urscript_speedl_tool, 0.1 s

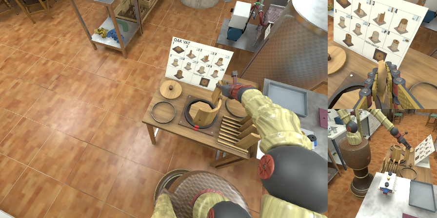R 334 736 521, -5 71 70, 98 -9 17, 14. Base. Camera 1762, 0 90 44, 100 0 0

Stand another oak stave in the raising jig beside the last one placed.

speedl(in_tool([-0.081, -0.001, -0.058, 0.45, 0.07, -0.47]), a=5)
rq_move(255)
set_base([0.000, 0.000, 0.00])
